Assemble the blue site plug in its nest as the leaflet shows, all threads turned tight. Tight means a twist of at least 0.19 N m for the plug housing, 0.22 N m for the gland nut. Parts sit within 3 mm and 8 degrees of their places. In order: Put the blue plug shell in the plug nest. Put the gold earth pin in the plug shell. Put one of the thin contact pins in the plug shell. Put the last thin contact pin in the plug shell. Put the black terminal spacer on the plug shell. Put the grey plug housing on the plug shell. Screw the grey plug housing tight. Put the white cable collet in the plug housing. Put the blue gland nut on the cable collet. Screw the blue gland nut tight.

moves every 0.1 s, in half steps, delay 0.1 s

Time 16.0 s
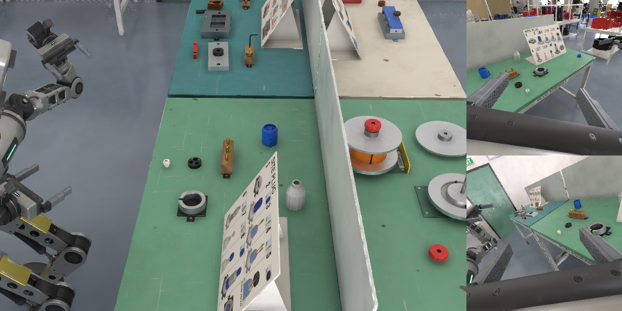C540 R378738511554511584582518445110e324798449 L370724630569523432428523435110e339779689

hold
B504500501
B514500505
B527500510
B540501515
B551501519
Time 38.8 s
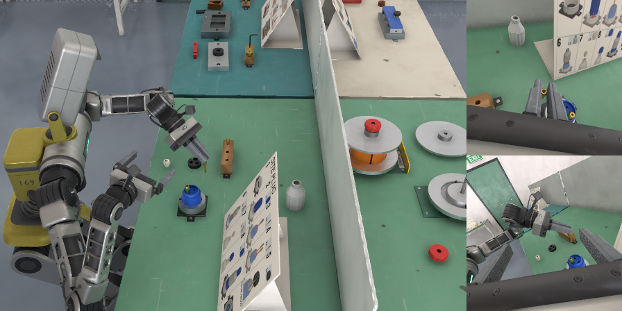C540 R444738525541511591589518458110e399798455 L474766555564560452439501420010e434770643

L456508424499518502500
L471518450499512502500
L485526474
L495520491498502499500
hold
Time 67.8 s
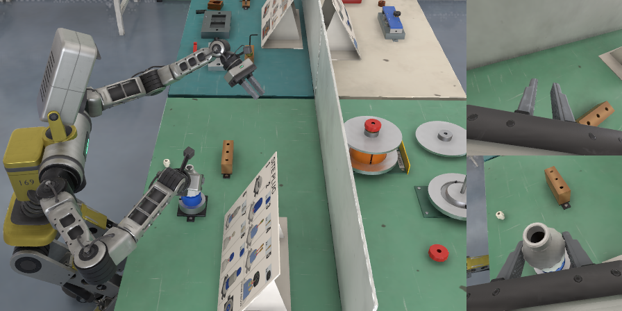C540 R465778552517564575598500478058e415755453 L521761638563557447436500423023e423764668

R506504500500538500500
R507504498499546502500
R507504498499548502500
R505504497499548502500
R505506497499548502500
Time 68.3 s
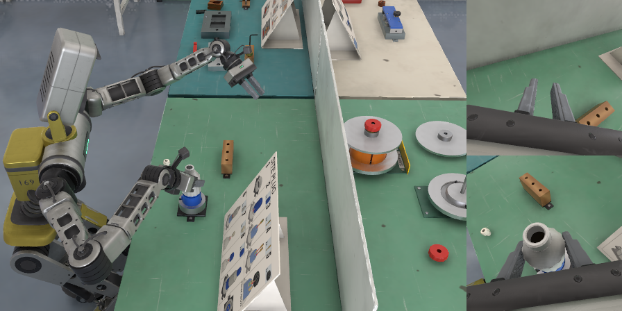C540 R466778551544564562582500442058e412752452 L521761638563557447436500423023e423764668

R505506497499548502500e518478513
R504504495499544502500
R504504498499528502500
hold
hold
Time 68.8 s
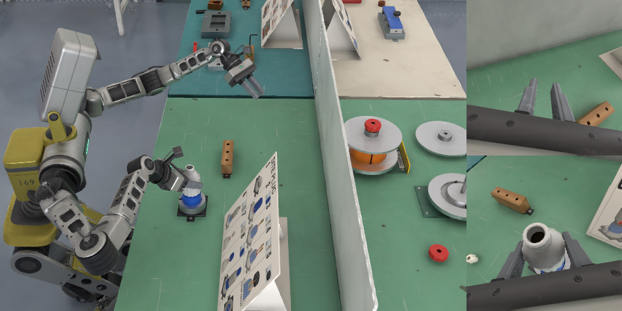C540 R467778550561564547561500421058e416748455 L521761638563557447436500423023e423764668

R500504500
R500504500500500500516
hold
hold
hold
R500500500497498503500
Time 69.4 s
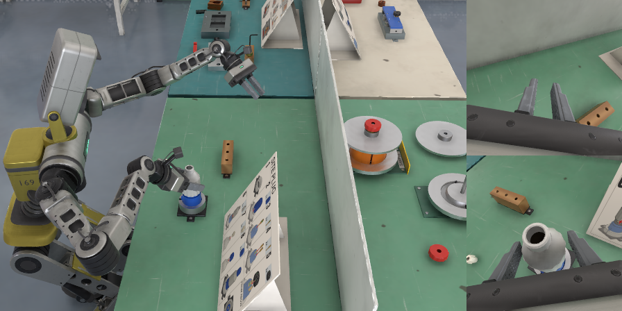C540 R467779550561564547561500421074e416749455 L521761638563557447436500423023e423764668

R498500499487486515500
R496498499475470526500
R493500499469458531500
R490502499464450530500
R490504499460442526500
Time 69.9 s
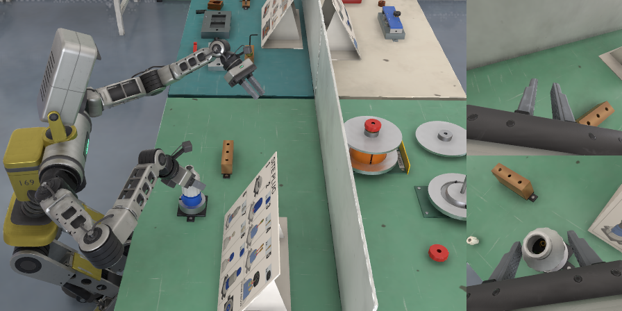C540 R466779550536582544578500438074e422744460 L521761638563557447436500423023e423764668

R491504498458436522500
R492504494457432517500
R494504492455426510500
R496504492453418503500e537472568
R498504493456414497500
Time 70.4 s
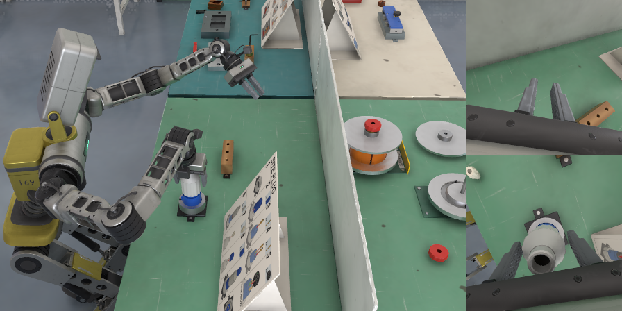C540 R464780549501599517600500497074e434738477 L521761638563557447436500423023e423764668

R501502496474410494500
R501500498490408497500
R501500498498408499500
R500500500500406500500
R500502500500406500500e501508498
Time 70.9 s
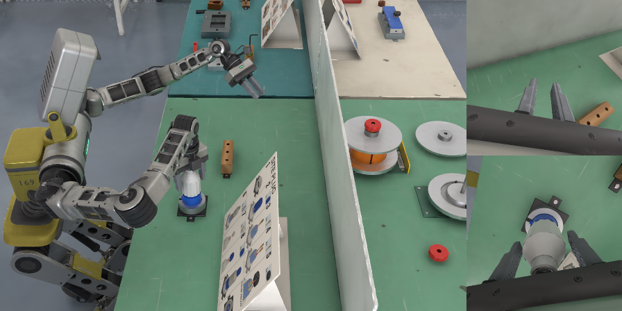C540 R464780548500600500568500573074e437739482 L521761638563557447436500423023e423764668

R500502500500414500500
R500500500500446500500
R500500500500480500479
hold
hold
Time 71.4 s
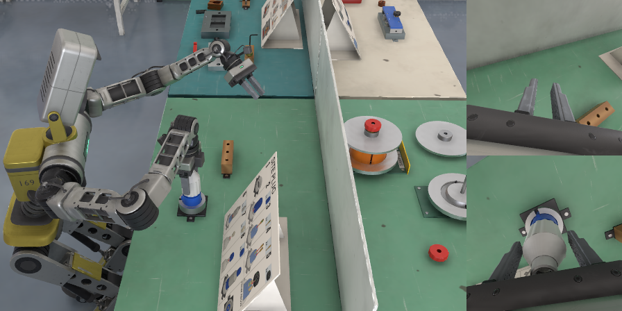C540 R464780548500600500524500597063e438740482 L521761638563557447436500423023e423764668

hold
R500500500500508500500
R500500500500546500500
R500500500500588500500
R500500500500608500500e494484498
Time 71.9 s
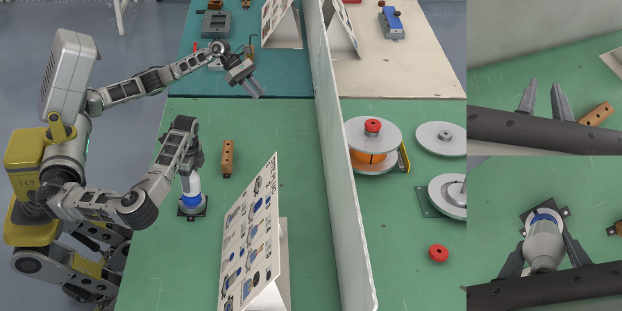C540 R464780548500600500537500593059e438740482 L521761638563557447436500423023e423764668

R500500500500612500500
R500500500500612500500
R500500500500612500500
R500500500500612500500e492480501
R500500500500612500500
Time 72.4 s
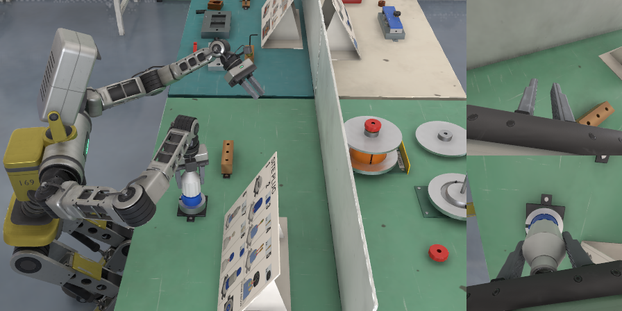C540 R464780548500600500600500506059e436735482 L521761638563557447436500423023e423764668

R500500500500612500500
R500500500500612500500
R500500500498612499500e492478504
R500500500498612499500
R500500500500610500500
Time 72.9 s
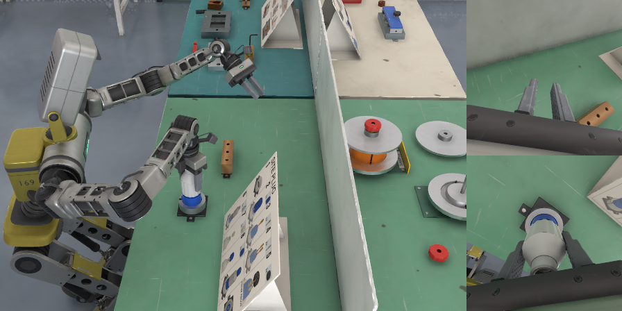C540 R464780548500600500555500417059e434730482 L521761638563557447436500423023e423764668

R502500501500610500500
R502500501500612500500e491476505
R500500500500612500500
R500500500500612500500
R499500502500612500500
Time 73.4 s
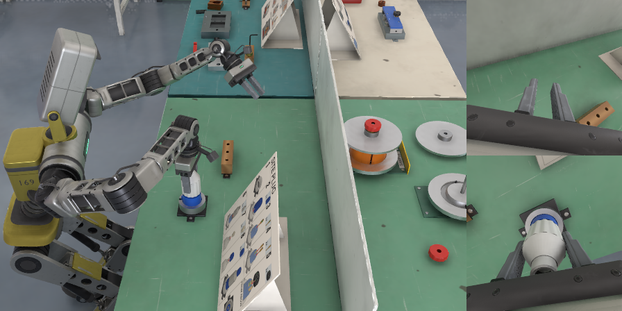C540 R464781548500600500456500410059e431725483 L521761638563557447436500423023e423764668

R499500502500612500500
R500500500500612500500e487474510
R500500500500612500500
R500500500500604500500
R500500500500564500500
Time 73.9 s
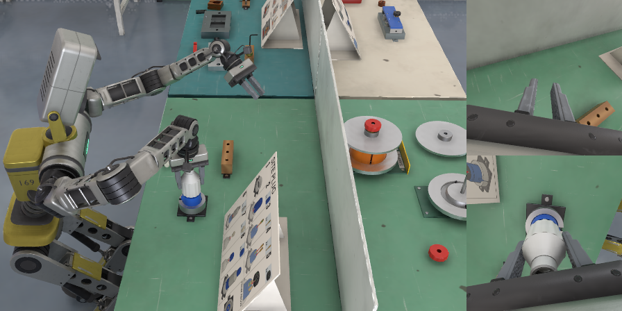C540 R464781548500600500400500492059e428719485 L521761638563557447436500423023e423764668

R500500500500524500500
hold
hold
R500500500500500500516
hold
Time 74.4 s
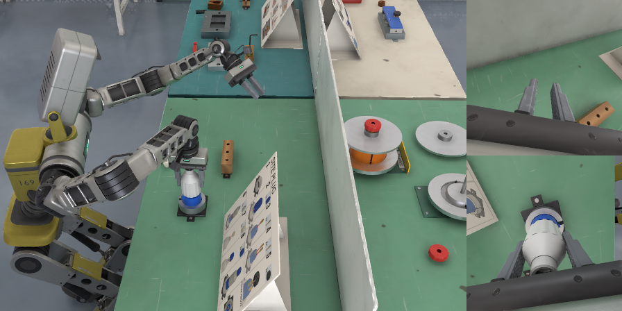C540 R464781548500600500401500512059e428718486 L521761638563557447436500423023e423764668

hold
hold
R500500500500492500500
R500500500500454500500
R500500500500414500500
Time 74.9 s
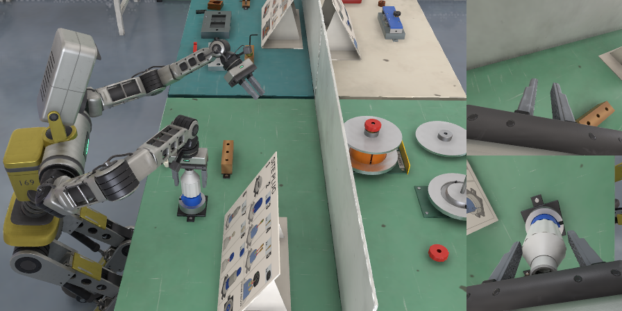C540 R464781548500600500400500505075e428719485 L521761638563557447436500423023e423764668

R500502500500396500500
R500500500500392500500e509518495
R500500500500392500500
R500500500500392500500
R500500500500392500500
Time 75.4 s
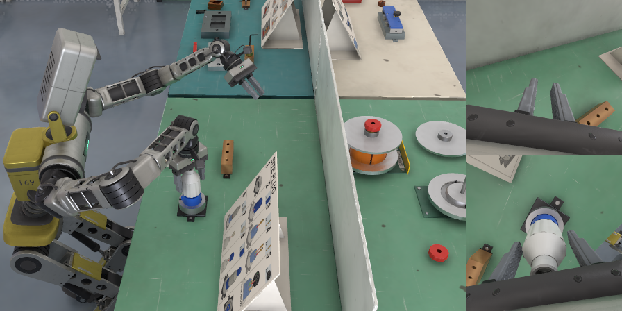C540 R464781548500600500439500421075e431725483 L521761638563557447436500423023e423764668

R500500500500392500500
R500500500500392500500e507514498
R500500500500392500500
R500500500500392500500
R500502500500392500500
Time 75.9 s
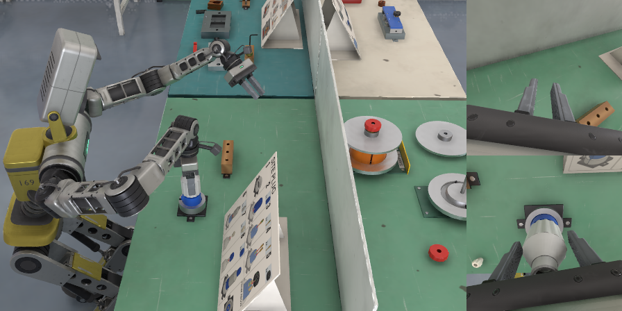C540 R464781548500600500535500406075e434730483 L521761638563557447436500423023e423764668

R500500500500392500500
R500500500500392500500e506514500
R500500500500392500500
R500500500500392500500
R500500500500390500500
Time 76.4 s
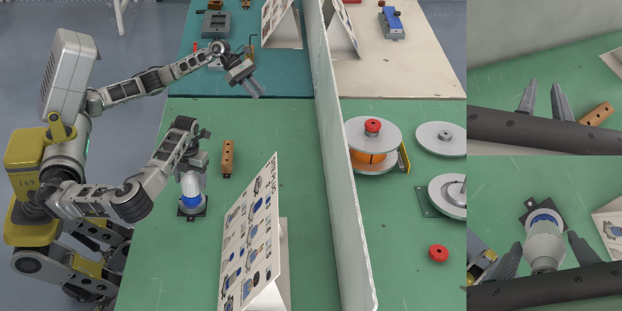C540 R464781548500600500598500480075e436735482 L521761638563557447436500423023e423764668

R500500500500390500500e504512498
R500500500500392500500
R500500500502392501500
R500502500500392500500
R500500500500400500500e504510501
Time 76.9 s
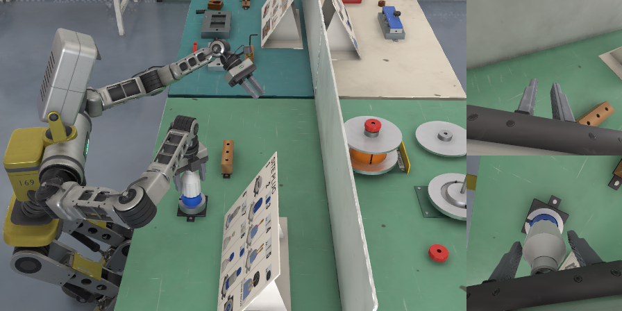C540 R464781548500600500569500573075e437739482 L521761638563557447436500423023e423764668

R499500502500436500500
R502500501500476500479
hold
R500500500
hold
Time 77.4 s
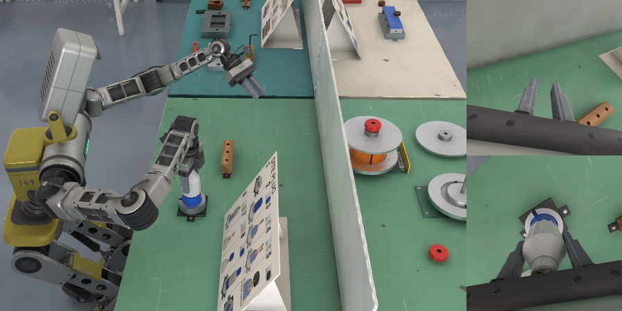C540 R464781548500600500536500593059e438740482 L521761638563557447436500423023e423764668

R500500500500510500500
R500500500500548500500
R500500500500588500500
R500500500500608500500e494482500
R500500500500610500500
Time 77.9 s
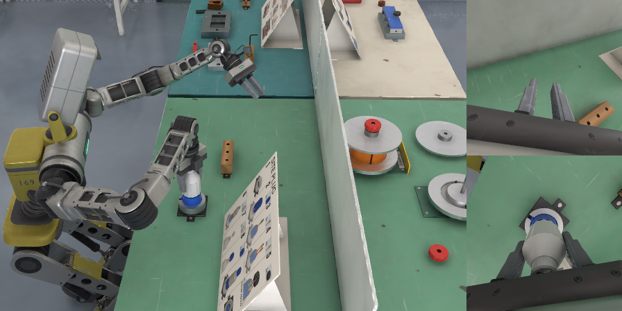C540 R464781548500600500579500561059e437738482 L521761638563557447436500423023e423764668

R500500500500612500500
R500500500500612500500
R499500502500612500500e493480502
R499500502500612500500
R499500502502612501500
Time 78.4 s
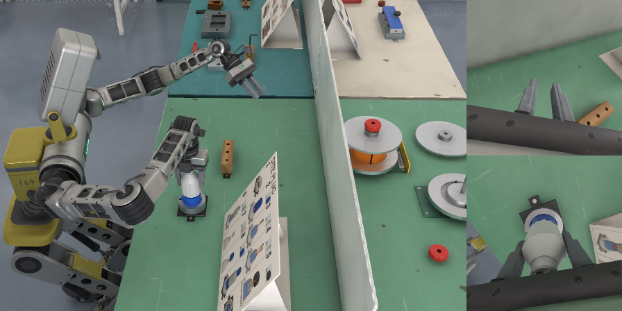C540 R464781548501600500593499462059e435733482 L521761638563557447436500423023e423764668

R500500500502612501500
R499500502502612501500e490480502
R499500502502612501500
R499500502502610501500
R502500501500610500500
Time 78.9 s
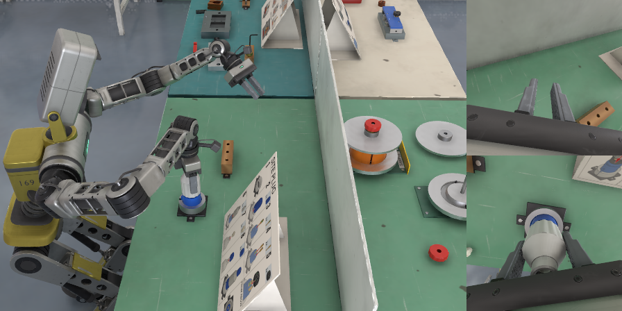C540 R464781548500600500514500401059e433729483 L521761638563557447436500423023e423764668

R502500501500612500500e491478505
R502500501501612498500
R500500500501612498500
R500500500501612498500
R502500501500612500500e489476507
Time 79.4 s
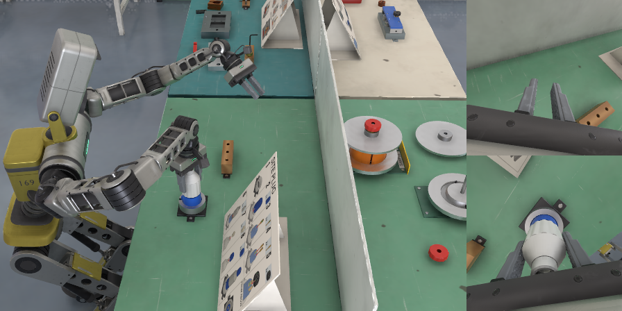C540 R464781548500600500422500438059e431724484 L521761638563557447436500423023e423764668

R502500501500612500500
R500500503501612498500
R499500502501604498500
R500500500500566500500
hold
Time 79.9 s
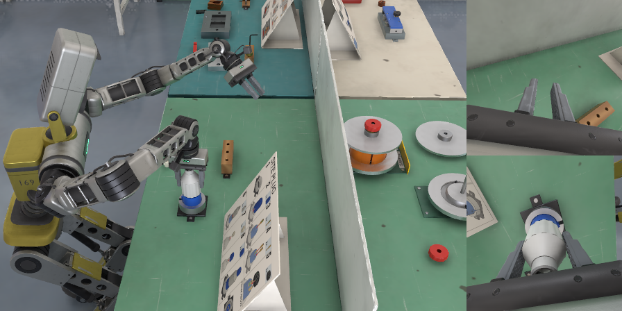C540 R464781548500600500403500523059e428718486 L521761638563557447436500423023e423764668

hold
hold
R500500500500500500516
hold
hold
hold
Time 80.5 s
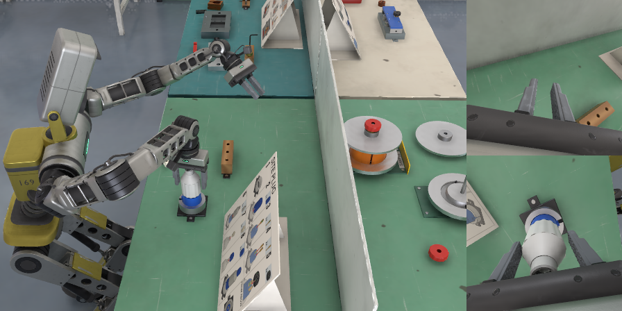C540 R464781548500600500403500525075e428718486 L521761638563557447436500423023e423764668

R500500500500476500500
R500500500500430500500
R500500500500400500500e508518494
R500500500500390500500
R500500500500388500500
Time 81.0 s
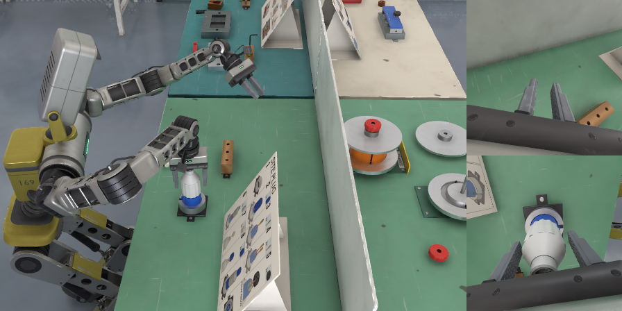C540 R464781548500600500404500471075e430722485 L521761638563557447436500423023e423764668

R500500500500388500500
R500500500500388500500
R500502500500388500500e508516494
R500502500500390500500
R500500500500390500500
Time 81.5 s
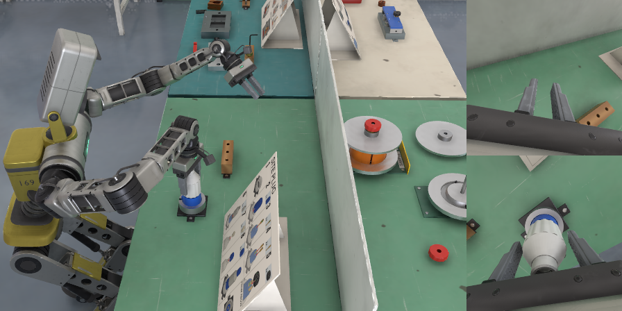C540 R464781548500600500477500403075e433728483 L521761638563557447436500423023e423764668

R500500500500388500500
R500500500502388501500
R500500500500388500500e505514497
R500500500500390500500
R500500500500390500500
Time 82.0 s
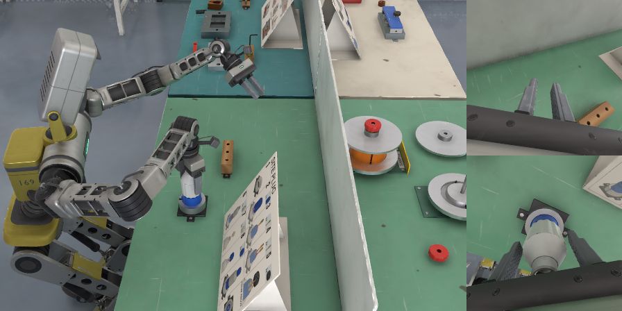C540 R464781548500600500572500431075e435733482 L521761638563557447436500423023e423764668

R501500498500388500500
R500500500500388500500e504514498
R500500500500388500500
R500500500500388500500
R500500500500390500500
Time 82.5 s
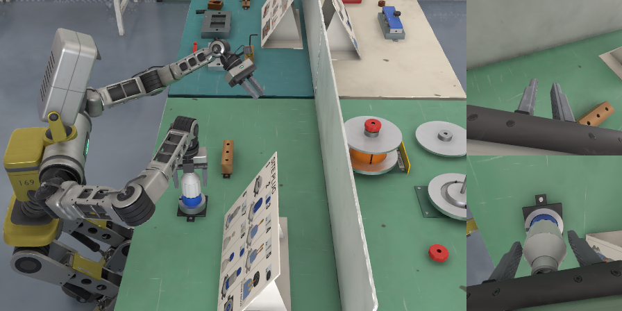C540 R464781548500600500596500528075e437737482 L521761638563557447436500423023e423764668

R500502500500390500500e504512501
R500500500500388500500
R500500500499412502500
R500500500500458500500
R499500502500490500479
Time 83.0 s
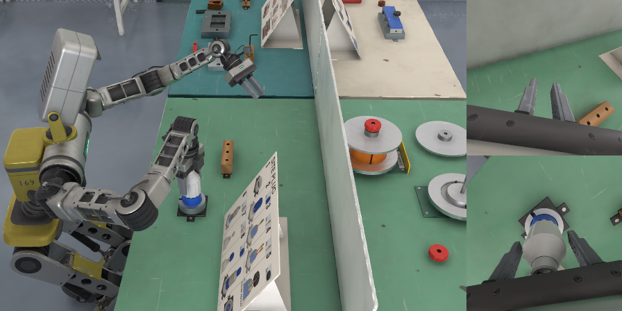C540 R464781548500600500538500593075e438740482 L521761638563557447436500423023e423764668

R500500500
hold
hold
R500500500500524500500
R500500500500570500500
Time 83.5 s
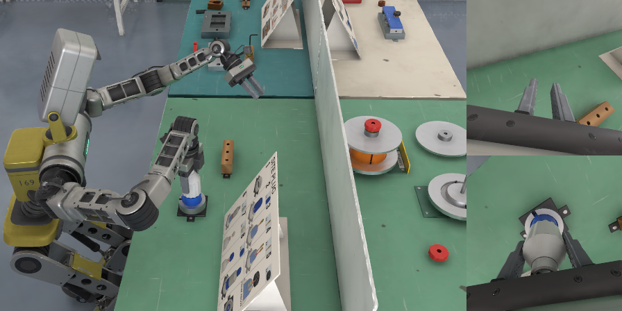C540 R464781548500600500539500592059e438740482 L521761638563557447436500423023e423764668

R500502500500602500500e493482496
R500502500500610500500
R500502500500610500500
R500502500500612500500
R500502500500612500500
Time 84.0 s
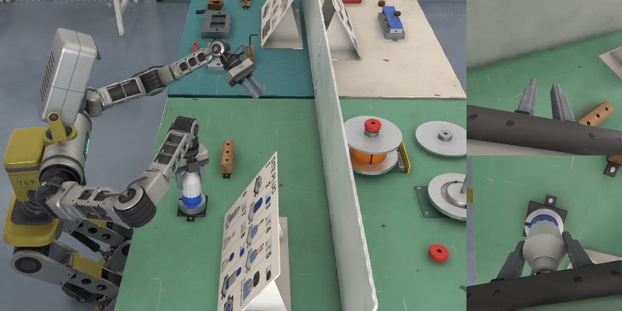C540 R464781548500600500597500524059e436736482 L521761638563557447436500423023e423764668

R500502500500612500500e492480501
R500502500500612500500
R498502499500612500500
R500502500500612500500
R500502500500612500500
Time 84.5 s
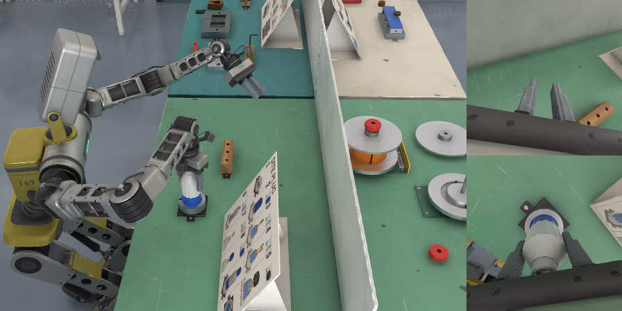C540 R464781548500600500569500428059e435732482 L521761638563557447436500423023e423764668

R500502500500612500500e492478504
R499502502500610500500
R499502502500610500500
R499502502500612500500
R499502502502612501500e489478504
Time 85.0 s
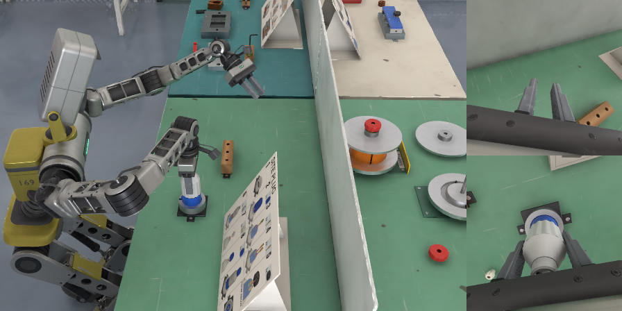C540 R464781548500600500473500404059e432727483 L521761638563557447436500423023e423764668

R499502502502612501500
R499502502500612500500
R499502502500612500500
R500502503500612500500
R500502503500610500500e488474511
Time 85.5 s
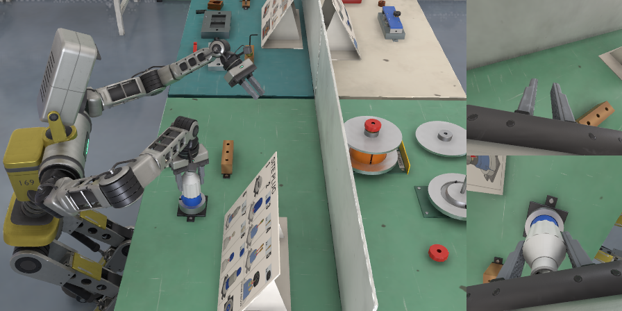C540 R464782547500600500406500466059e430722484 L521761638563557447436500423023e423764668

R500502503500586500500
R500502503503542500500
R500502503503512500500
hold
hold
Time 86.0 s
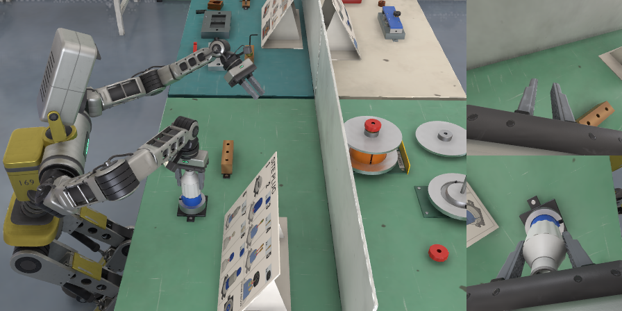C540 R464782547500600500403500526059e428718486 L521761638563557447436500423023e423764668

R500502503500498500516
hold
hold
hold
R501498498500476500500
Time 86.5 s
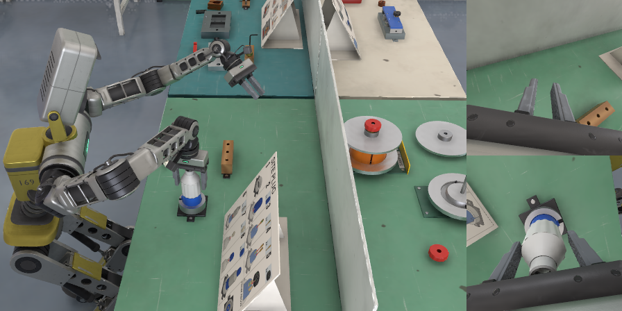C540 R464782548500600500403500525075e428718486 L521761638563557447436500423023e423764668

R500498500500432500500
R500500500500402500500
R500500500500392500500
R500500500500390500500
R500500500500390500500e508518494
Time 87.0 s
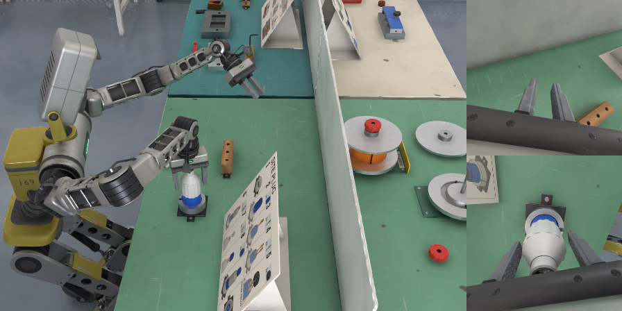C540 R464782548500600500411500454075e431724484 L521761638563557447436500423023e423764668

R500502500500392500500
R500500500500392500500
R500500500500390500500
R500500500500390500500
R500500500500392500500e505514497
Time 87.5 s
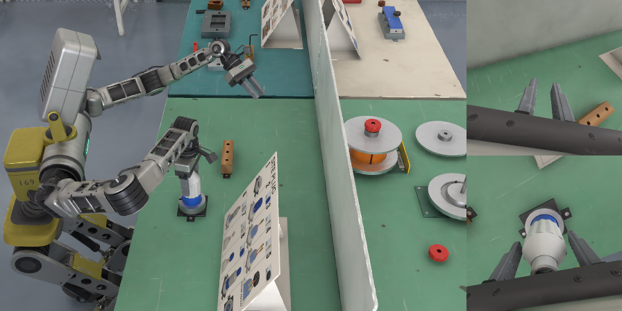C540 R464782548500600500493500400075e434730483 L521761638563557447436500423023e423764668

R500500500500392500500
R500500500500390500500
R501502498500390500500
R501500498500392500500
R500500500500392500500e504512498
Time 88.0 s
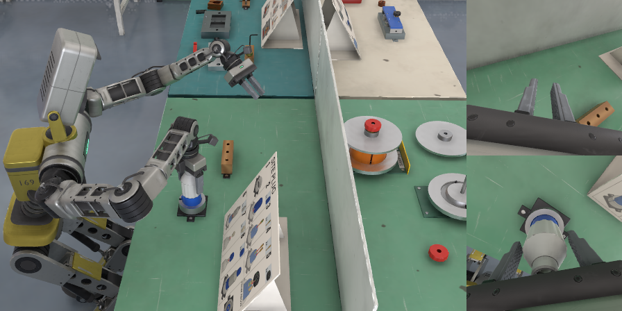C540 R464782548500600500581500442075e435734482 L521761638563557447436500423023e423764668

R499500502500390500500
R500500500500390500500
R500500500500390500500
R500500500500392500500e504512501
R500500500500392500500
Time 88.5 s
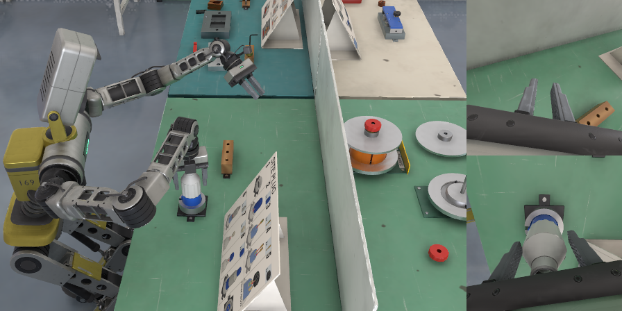C540 R464782548500600500592500539075e437738482 L521761638563557447436500423023e423764668

R500500500500390500500
R500502500500390500500
R500500500500392500500e503508500
R500500500500416500500
R500500500500458500500
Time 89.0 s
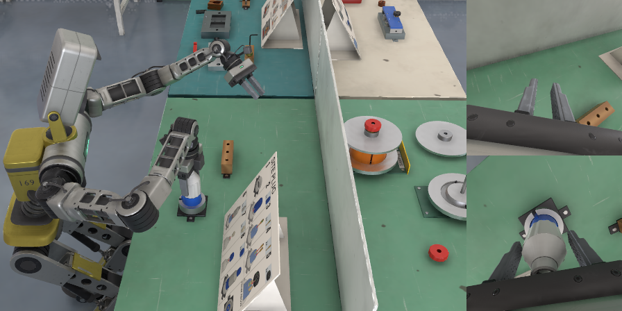C540 R464782548500600500517500599075e438741482 L521761638563557447436500423023e423764668

R500500500500488500479
hold
R500500500
hold
R500500500499526502500
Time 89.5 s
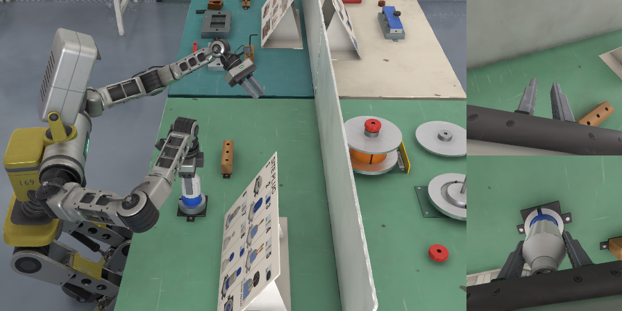C540 R464782548500600501506499600058e438742482 L521761638563557447436500423023e423764668

R500500500499570502500
R500500500500602500500
R500502500500610500500
R500502500500612500500e494482500
R500502500500612500500
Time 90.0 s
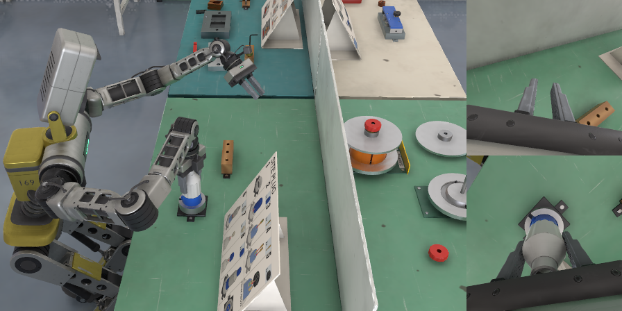C540 R464782548500600500573500569058e437739482 L521761638563557447436500423023e423764668

R499502502500612500500
R500500500500612500500
R500500500500612500500e493482502
R500500500500612500500
R499502502500612500500
